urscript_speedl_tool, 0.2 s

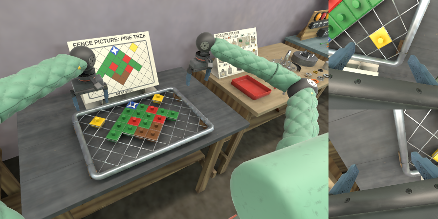R 214 559 897, 0 100 0, -88 0 -47, 110. L -268 554 658, 0 100 0, -87 0 -50, 110. Base. Camera 710, 5 65 76, 100 -7 0

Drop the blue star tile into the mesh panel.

speedl(in_tool([0.000, 0.000, 0.000, 0.00, 0.00, 0.00]), a=5) # right
rq_move(0) # right
speedl(in_tool([0.047, 0.227, -0.058, 0.00, 0.00, 0.00]), a=5) # left
rq_move(0) # left
set_base([0.000, 0.000, 0.00])
